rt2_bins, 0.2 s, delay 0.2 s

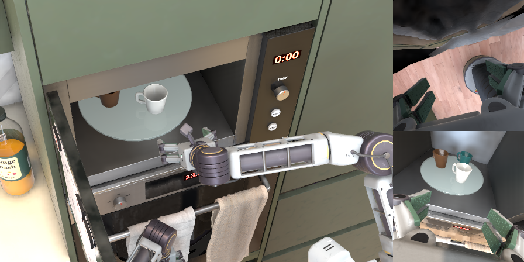R 567 151 1452, 80 -1 -60, -2 -100 -1, 112. L 450 257 992, 0 0 -100, 0 -100 0, 112. Camera -393 569 2807, 57 -27 -78, -37 -93 5

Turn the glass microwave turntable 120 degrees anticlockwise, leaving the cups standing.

1 128 128 128 128 128 128 0 128 128 128 128 128 128 0
